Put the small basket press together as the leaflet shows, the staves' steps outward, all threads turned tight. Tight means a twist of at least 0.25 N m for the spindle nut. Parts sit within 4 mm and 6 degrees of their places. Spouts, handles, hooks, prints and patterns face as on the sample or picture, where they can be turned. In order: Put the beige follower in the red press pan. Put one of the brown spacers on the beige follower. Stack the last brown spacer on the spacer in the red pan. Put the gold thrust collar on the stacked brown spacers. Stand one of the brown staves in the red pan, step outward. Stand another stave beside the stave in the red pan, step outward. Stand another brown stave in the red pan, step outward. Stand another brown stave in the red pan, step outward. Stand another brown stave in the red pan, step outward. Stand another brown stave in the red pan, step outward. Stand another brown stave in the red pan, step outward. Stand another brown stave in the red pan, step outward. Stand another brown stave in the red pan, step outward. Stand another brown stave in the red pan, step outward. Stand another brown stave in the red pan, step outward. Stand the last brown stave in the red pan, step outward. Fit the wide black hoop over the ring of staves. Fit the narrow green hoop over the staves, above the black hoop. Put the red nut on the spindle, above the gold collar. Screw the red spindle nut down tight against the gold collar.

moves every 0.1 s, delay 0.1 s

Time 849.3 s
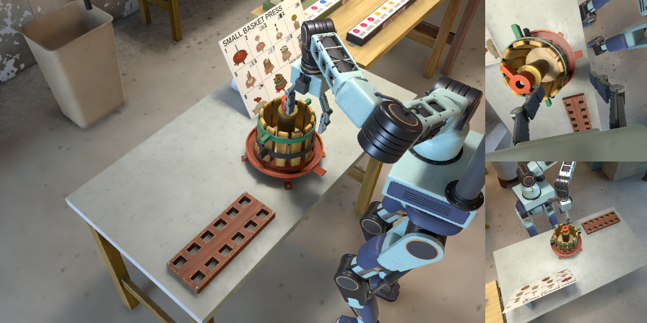C549 R539727488499600501577501436100e567654404

R477500533499491500500e475494533
R493501541500492501500e478492536
R509501542500492501500e483490534
R526500534500492501500e491488525
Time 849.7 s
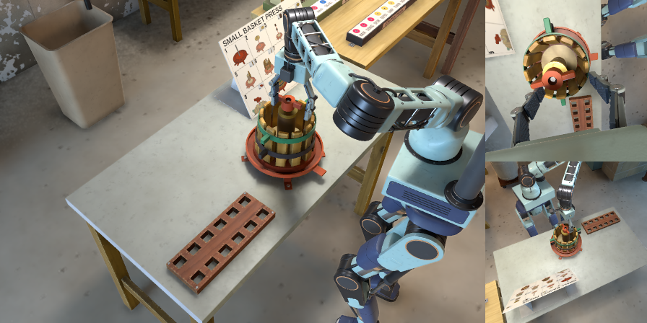C549 R535727503500600500585500447100e557651419

R536500523501492501500e498488515
R541500505501492500500e507489499
R538500489501492500500e514491486
R528500475501492499500
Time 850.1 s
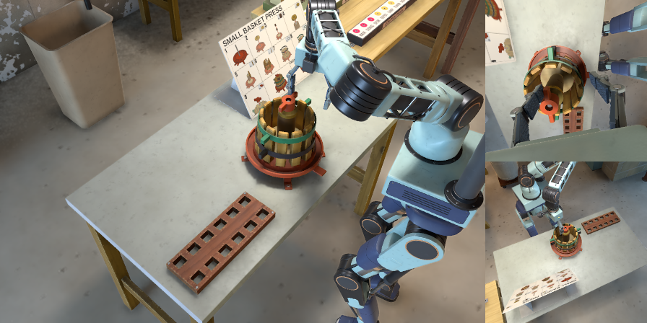C549 R550727508498600500591502458101e559646420

R515501467501492499500
R497501466500492499500
R484501470499493499500
R486500482499495499500
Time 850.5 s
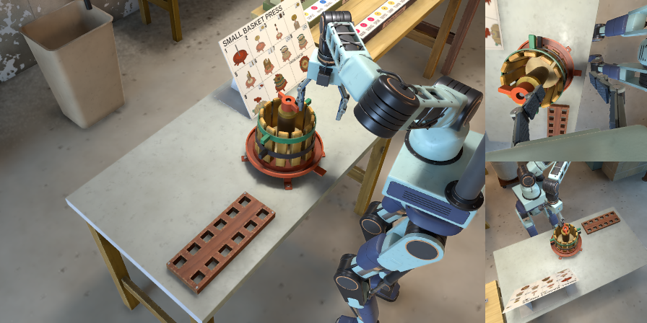C549 R551728494499600501595501469100e568646408

R495500494
hold
hold
R483500501500497500500e494505502
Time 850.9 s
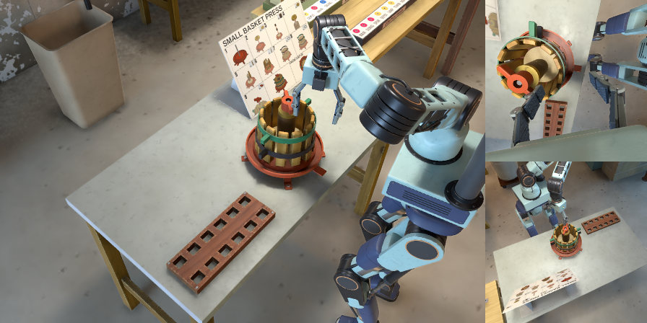C549 R550728492499600500596501471100e569646407

R468501503500494500500e489506506
R464501514500492500500e483502517
R470501527500492500500e479498528
R484500537500492501500e478496535
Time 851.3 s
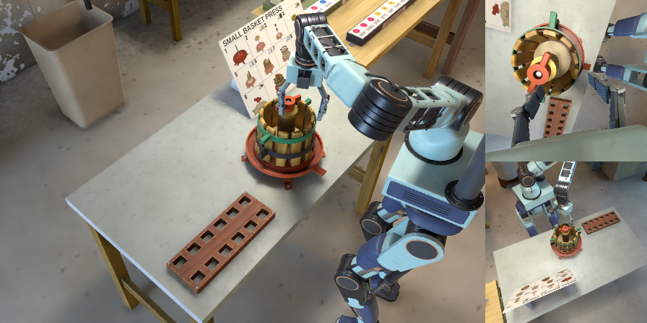C549 R537728498500600500598500481100e562648414

R498500541500492501500
R514500538501492501500
R526501532501493501500
R535501517500493500500e501489513
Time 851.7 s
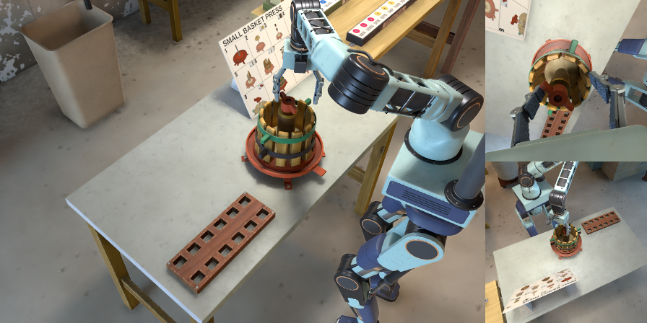C549 R541728514499600500600501493101e556643428

R538500503500492500500e507490501
R534500487501492500500e513491486
R525500475501492500500e518493475
R510501468500493499500e518499469
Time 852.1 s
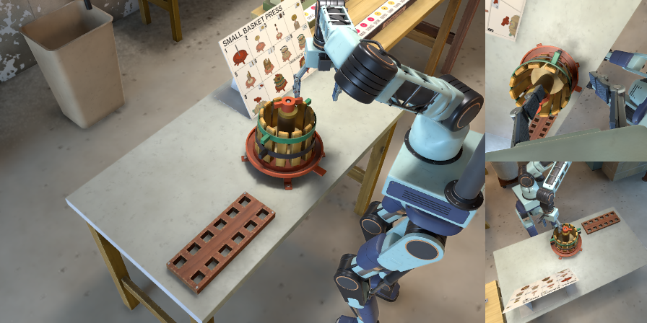C549 R555728511498600501600502505101e561639424

R495501466500493499500
R480501472500492499500
R469501483500492499500
R462501498499492499500e492506504
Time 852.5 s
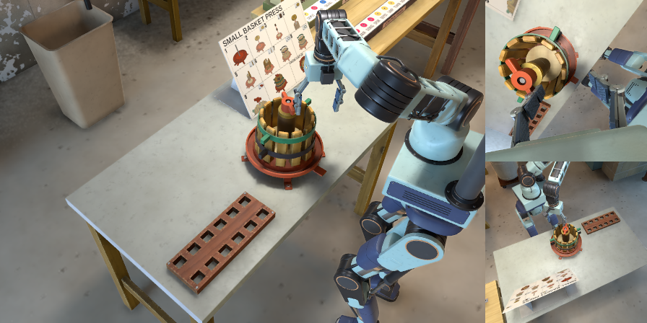C549 R548729499499600501599501516100e567641414

R462501512499492500500e483505518
R470500527499492501500e479501529
R481500537500492501500
R496500542500492501500
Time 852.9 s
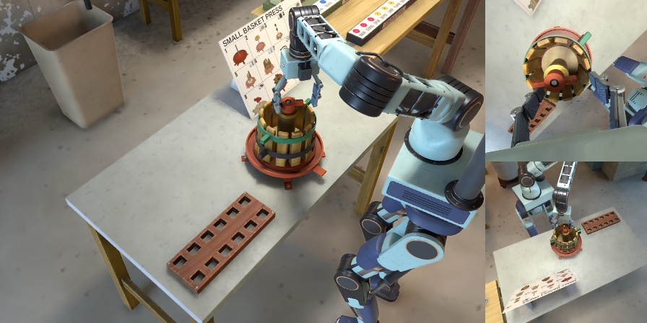C549 R535729508500600500596500528100e558642425

R506500536501493501485
R500500510501496501500e498500507
R487500482501499501462e504505483
R485499470e508504475
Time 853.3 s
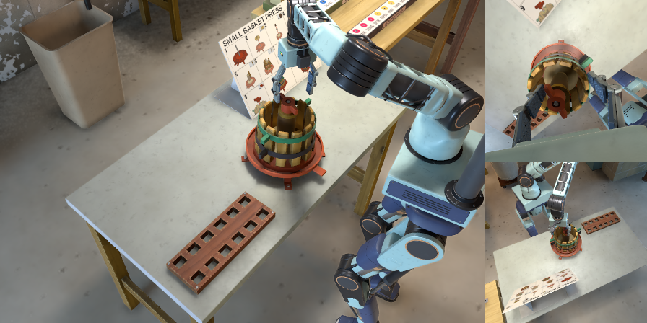C549 R533729514499600500594501535083e557642430

R491498473e510501477
R497499485500500500500
hold
hold
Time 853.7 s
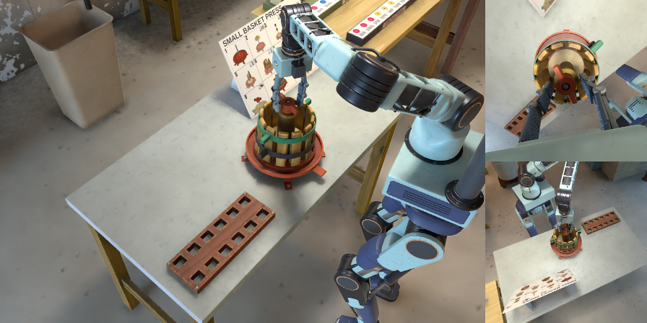C549 R531729506499600501594500535062e560642424

hold
R500500500500500500460
R500500500500500500460
R500500500500500500460
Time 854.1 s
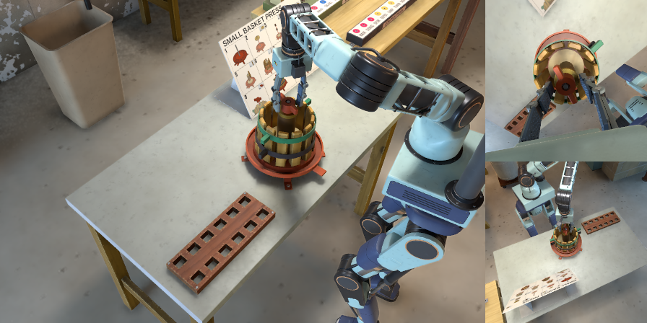C549 R531729506499600501594500535051e559642424

R500500500500500500460
R501500500500500500461
hold
R501500500500503500500
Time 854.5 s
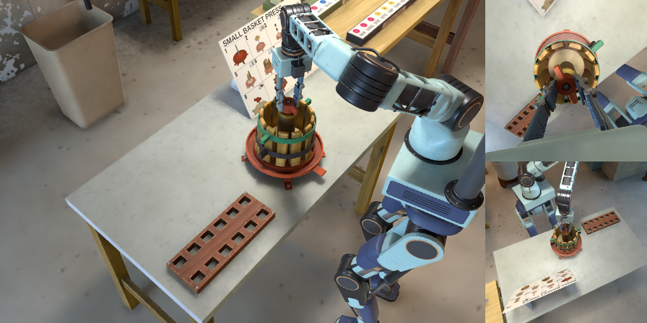C549 R531729506499600501594501535039e559642424

R501500500500519500500
R501500500500536500500e492516495
R500500500500543500500
R500500500500544500500e491520495
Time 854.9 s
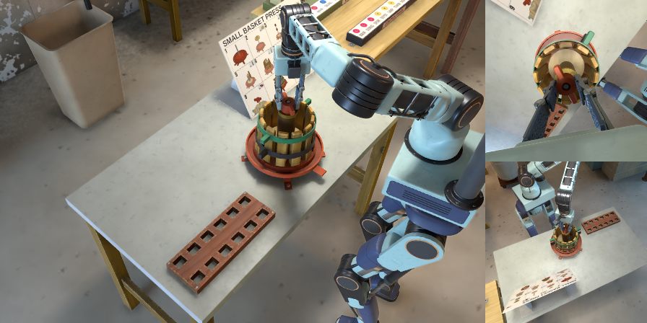C549 R531729506499600501600501492039e557647422

R500500500500545500500
R500500500500545500500e492519497
R500500500500545500500
R500500500501544499500e493518497
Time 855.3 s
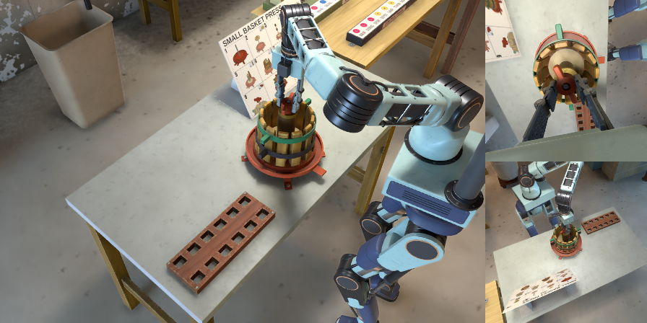C549 R531729506500600500573500432039e554655421

R500499500501545499500
R500500500500542500500e494516499
R500500500500526501500
hold
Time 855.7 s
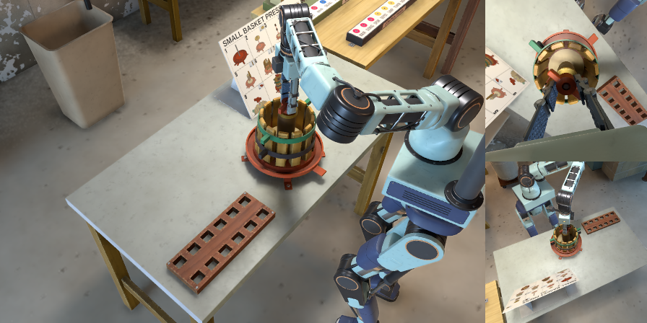C549 R531729506501600500527500404039e551661420

hold
R500500500500501500500
R500500500500503500500
R500500500500509500500
R500500500500516500500
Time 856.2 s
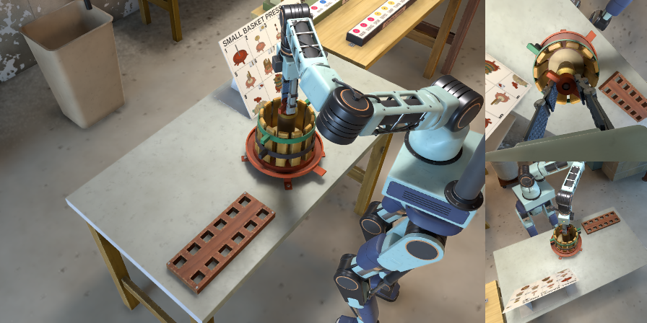C549 R531729506500600500524500403039e551661420

R500500500500517500500
R500500500500513500500
R500500500500510500500
hold
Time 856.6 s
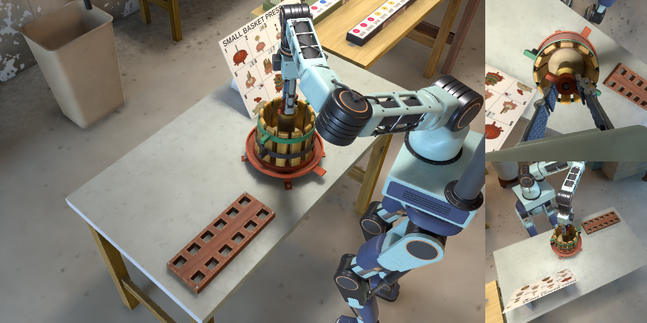C549 R531729506500600500508500400040e551662420

hold
R500500500500506499526
hold
hold
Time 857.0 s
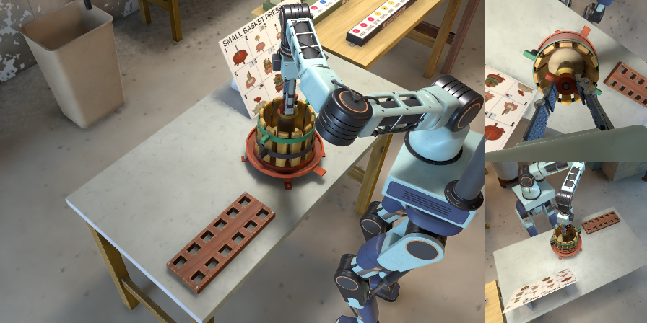C549 R531729506501600500506500400044e551662420

R500500500500503500500
hold
hold
R500499500
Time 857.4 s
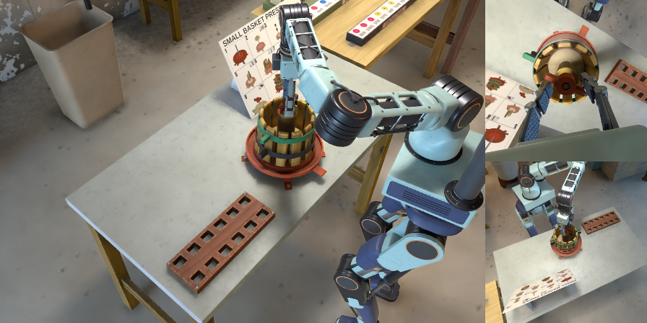C549 R531729506501600500503500400066e551663420

R500492500e500499500
R501482500500498500500e501495501
R503470498500496500500
R506461494500496501500
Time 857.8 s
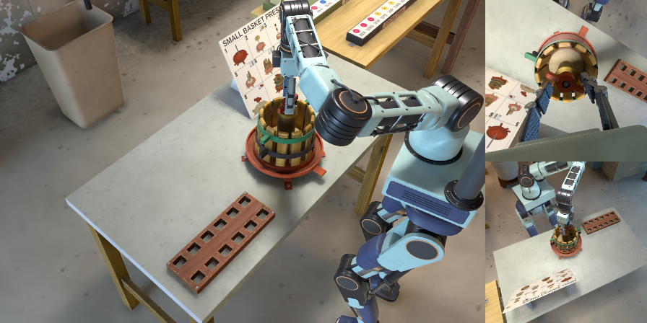C549 R532723506501600500505500400066e552660420

R514459487
R521462482499499500500e516484486
R520472483e514489487
R514484488e514487490
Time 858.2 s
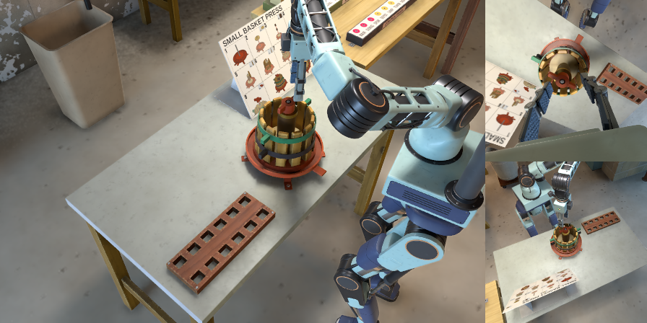C549 R538706500499600500508500400066e559652415

R507493494e510490494
R502498498500500499500e504496498
hold
hold
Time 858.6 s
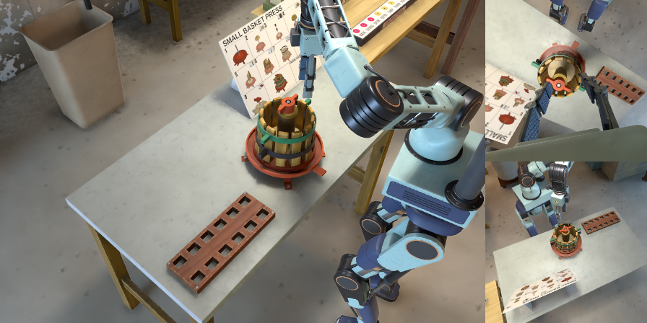C549 R541704498500600500508500400066e561649414

hold
hold
hold
hold
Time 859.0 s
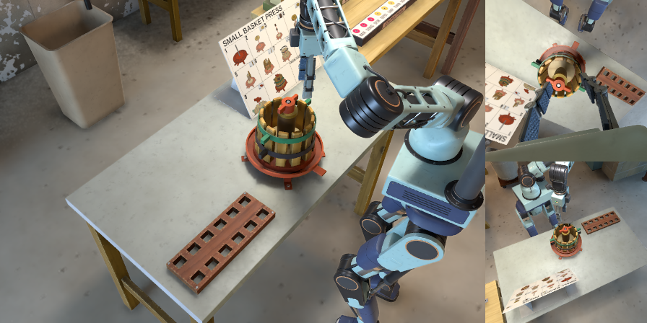C549 R541704498500600500508500400066e561649414

hold
hold
hold
hold
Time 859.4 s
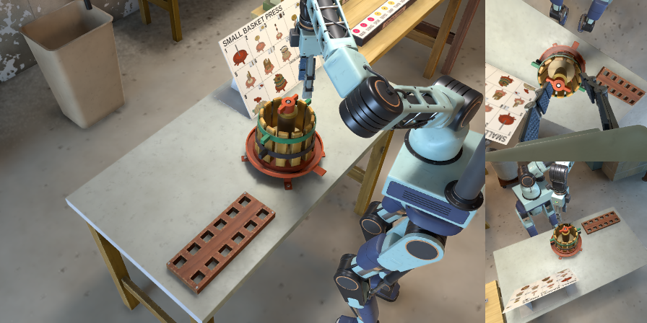C549 R541704498500600500508500400066e561649414

done
